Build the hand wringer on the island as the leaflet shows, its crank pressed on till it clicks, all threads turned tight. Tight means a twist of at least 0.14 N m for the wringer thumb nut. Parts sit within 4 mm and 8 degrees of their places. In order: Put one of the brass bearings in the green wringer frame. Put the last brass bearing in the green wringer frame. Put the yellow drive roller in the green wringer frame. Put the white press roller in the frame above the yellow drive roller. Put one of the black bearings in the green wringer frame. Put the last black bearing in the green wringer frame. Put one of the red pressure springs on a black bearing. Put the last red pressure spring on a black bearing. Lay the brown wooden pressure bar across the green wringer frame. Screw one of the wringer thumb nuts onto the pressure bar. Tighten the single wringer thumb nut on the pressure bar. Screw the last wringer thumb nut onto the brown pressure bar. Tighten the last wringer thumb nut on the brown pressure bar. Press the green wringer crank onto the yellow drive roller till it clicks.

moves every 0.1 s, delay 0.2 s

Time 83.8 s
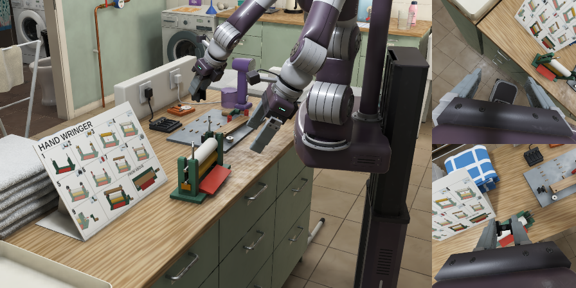C524 R484627643458583536567501575033e560541646 L522619532453587514499484599094e577530574

R488536460499483500500
R490542468499485500500
R494542478499489501500
R497539487499494501500
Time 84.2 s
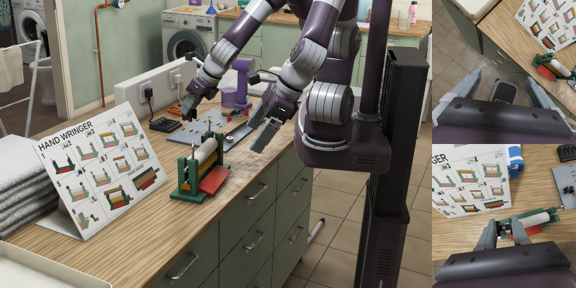C524 R478638622451583525546500589033e552548637 L522619531453587514499484599094e577530574

R499534495
R501529499
R501522500
R501515500500499500500
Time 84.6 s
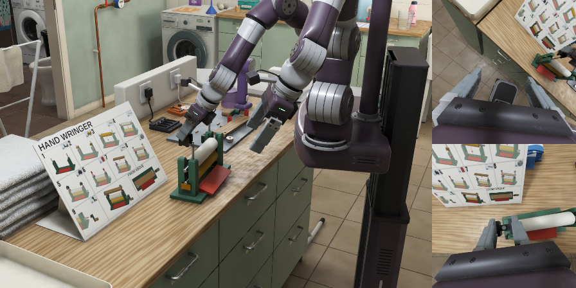C524 R475654616448583520537501593033e546557631 L522619531453587514499484599094e577530574

R501507501
hold
hold
hold
